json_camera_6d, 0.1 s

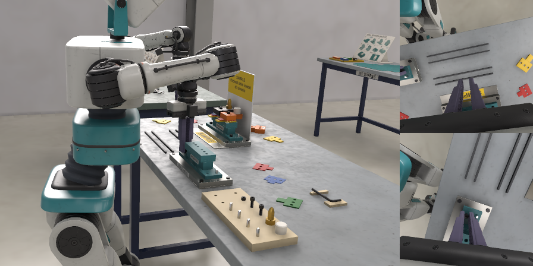R -50 51 1598, -5 96 28, 84 -11 53, 12. L -81 -120 1818, -5 96 28, -32 -28 90, 17. Base. Camera 546, 5 -96 -28
{"right": {"position": [-0.050, 0.051, 1.598], "rotation": [-0.536, -0.263, 0.802, 0.843, -0.114, 0.526], "gripper": 0.012}, "left": {"position": [-0.081, -0.120, 1.818], "rotation": [-0.945, 0.046, -0.323, -0.323, -0.279, 0.904], "gripper": 0.017}, "base": [0.000, 0.000, 0.000]}

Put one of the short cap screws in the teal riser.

{"right": {"position": [-0.049, 0.053, 1.598], "rotation": [-0.055, -0.284, 0.957, 0.997, 0.028, 0.066], "gripper": 0.000}, "left": {"position": [-0.081, -0.120, 1.818], "rotation": [-0.945, 0.046, -0.323, -0.323, -0.280, 0.904], "gripper": 0.017}, "base": [0.000, 0.000, 0.000]}
